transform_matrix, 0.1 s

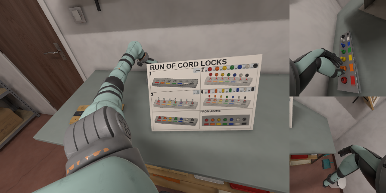R 429 -185 277, -1 0 -100, 100 0 -1, 81, tips 13 -10 103, 18 89 104, 3 90 105. L 436 692 64, 0 0 -100, -98 18 0, 12, tips 12 -27 105, 20 -51 105, 5 -52 105. Base. Head 62 39. Camera 109 77 516, 26 68 -68, 88 -46 -13
right matrix: 0.001 1.000 -0.010 0.429 1.000 -0.001 -0.005 -0.185 -0.005 -0.010 -1.000 0.277; gripper: 0.081; thumb: 0.013 -0.010 0.103; index: 0.018 0.089 0.104; middle: 0.003 0.090 0.105
left matrix: -0.182 -0.983 -0.002 0.436 -0.983 0.182 0.003 0.692 -0.003 0.002 -1.000 0.064; gripper: 0.012; thumb: 0.012 -0.027 0.105; index: 0.020 -0.051 0.105; middle: 0.005 -0.052 0.105
base: 0.000 0.000 0.000
head: 1.091 0.688

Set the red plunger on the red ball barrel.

right matrix: 0.001 1.000 -0.009 0.429 1.000 -0.001 -0.004 -0.185 -0.004 -0.009 -1.000 0.278
left matrix: -0.156 -0.988 0.000 0.396 -0.988 0.156 -0.005 0.676 0.005 -0.001 -1.000 0.071; gripper: 0.013; thumb: 0.013 -0.026 0.105
head: 1.089 0.687
